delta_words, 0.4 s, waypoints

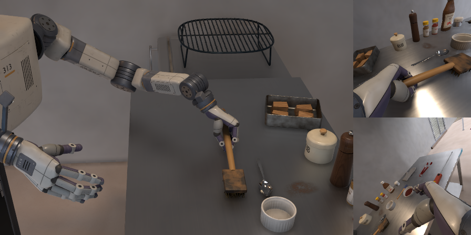R -184 592 764, 78 40 49, 48 12 -87, 96, tips 15 -12 123, 21 106 124, 4 106 125, -13 107 122, -28 104 102. L 157 862 1199, -1 91 -42, -100 0 3, 0, tips 16 -47 120, 23 -53 124, 5 -47 123, -12 -49 120, -27 -51 108. Base. Camera 883, 0 53 85, 100 0 0

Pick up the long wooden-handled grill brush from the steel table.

R up 20 L up 19 tipaway 0 open 1t500492497i497512496m499503499r499500502l500498501
